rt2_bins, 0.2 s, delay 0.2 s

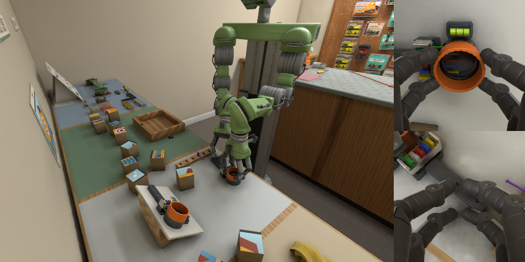R 571 103 909, 67 24 -71, 33 -94 0, 4, tips 18 -10 146, 18 10 147, -18 10 146, -18 -10 147. L 635 213 927, -1 0 -100, 39 92 0, 42, tips 19 29 146, 18 -29 146, -18 -30 146, -18 30 146. Base. Camera 1165 448 1430, -68 -54 -50, -62 79 0

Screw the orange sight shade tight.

0 128 128 128 128 128 128 246 128 128 128 128 128 128 128 128 128 128 128 128 128 128 128 128 128 46 199 128 128 128 128 128 128 128 128 128 128 128 128 128 128 128
